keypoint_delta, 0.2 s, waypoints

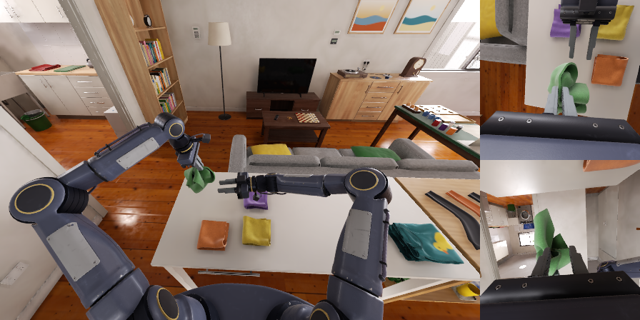R -81 553 448, -98 18 5, -5 0 -100, 33. L -165 458 478, 22 96 20, -2 21 -98, 7. Base. Camera 1595, 0 66 75, 100 0 0

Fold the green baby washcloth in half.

R500500500501500500501501500 L500500501501502495501500503 B500500500
